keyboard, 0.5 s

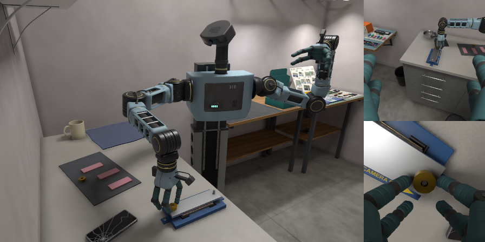R -47 518 625, 0 100 0, -46 0 -89, 31, tips 19 -23 131, 19 24 131, -19 23 131, -19 -23 131. L 529 110 1000, -68 30 -67, -71 -4 70, 112, tips 19 66 131, 19 -66 131, -19 -66 131, -19 66 131. Base. Camera 1440, 0 35 94, 100 1 0

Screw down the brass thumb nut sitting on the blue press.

R> s13 q39
